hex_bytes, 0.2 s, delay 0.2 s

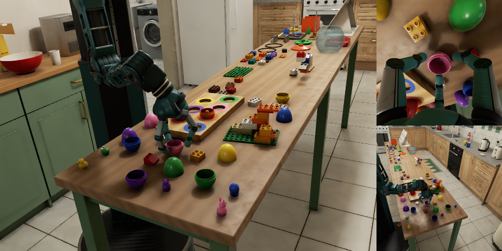R -77 451 875, 0 100 0, -100 0 6, 61, tips 0 -38 153, 35 20 152, -33 19 153. Base. Camera 487, -3 41 91, 100 8 0

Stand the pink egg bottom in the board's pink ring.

7FE7F9803800800800C6380083C8007D97F680082F7E5800800800800
